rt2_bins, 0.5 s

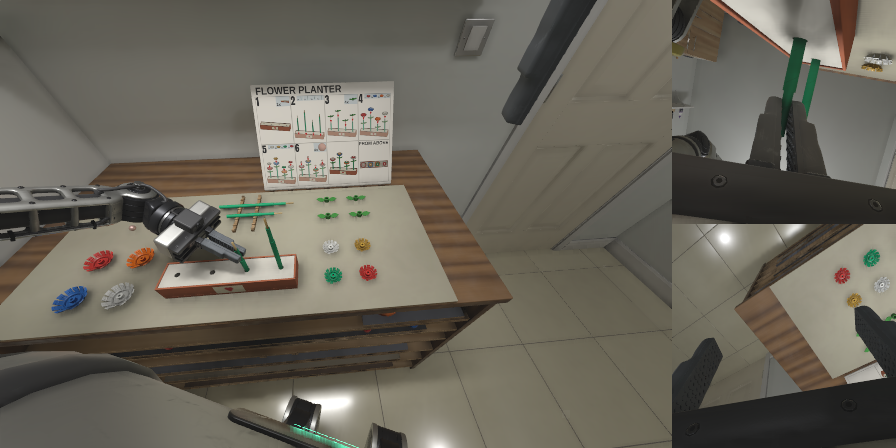R 318 -123 409, 0 0 -100, 0 100 0, 110. L 311 273 107, -7 -93 -37, 100 -7 0, 7. Base. Camera 117 20 469, 65 17 -74, 26 -97 0

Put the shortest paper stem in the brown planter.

0 128 128 128 128 128 128 0 128 128 125 128 128 128 255 128 128 128
